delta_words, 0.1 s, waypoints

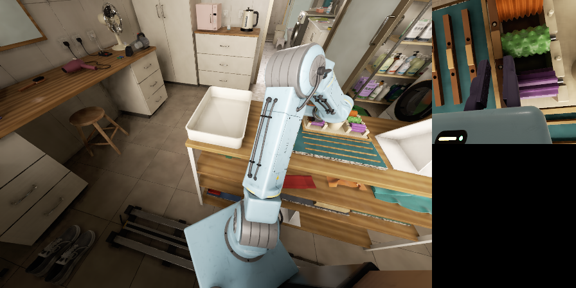R 467 428 579, 20 65 73, 96 0 -26, 18. Base. Camera 493, 0 75 66, 100 0 0

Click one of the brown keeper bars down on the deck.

R right 1 up 1 near 1 tipaway 1 close 17 B500500500
